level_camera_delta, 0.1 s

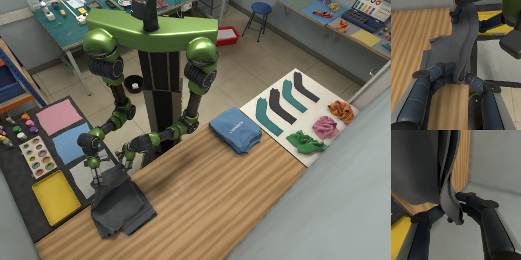R -428 1119 362, 27 51 -82, 36 -84 -41, 0, tips 0 -9 143, 12 7 145, -12 9 144. L -327 1118 448, -39 76 -52, -65 17 74, 0, tips 0 9 143, 12 -8 145, -12 -8 144. Base. Camera 2160, 6 84 54, 100 -7 0

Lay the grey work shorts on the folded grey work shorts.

R503503497500500501500t500517491i500486494m500487494 L504503497500500500499t500483491i500514494m500514494 B500500500
